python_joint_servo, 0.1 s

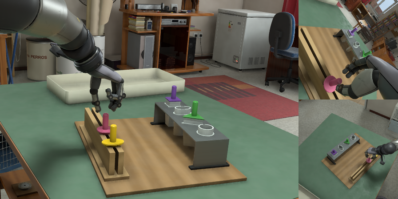R joints 118 62 55 137 -124 -56 70, 421 -102 137, -1 0 -100, 96 28 -1, 24, tips 12 21 105, 20 58 105, 6 58 106, -8 34 55. Torso joints 784. Base. Camera 223 -959 432, 32 90 -30, 95 -32 6
arm.servo_j([2.063, 1.083, 0.954, 2.387, -2.164, -0.978, 1.218])
arm.gripper.move(0.024)
arm.move_thumb(0.012, 0.021, 0.105)
arm.move_index(0.020, 0.058, 0.105)
arm.move_middle(0.006, 0.058, 0.106)
arm.move_ring(-0.008, 0.034, 0.055)
torso.move(0.784)
base.move(0.000, 0.000, 0.000)

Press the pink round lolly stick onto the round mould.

arm.servo_j([1.986, 1.064, 0.920, 2.370, -2.288, -0.944, 1.282])
arm.gripper.move(0.020)
arm.move_thumb(0.012, 0.024, 0.105)
arm.move_index(0.020, 0.055, 0.105)
arm.move_middle(0.006, 0.055, 0.106)
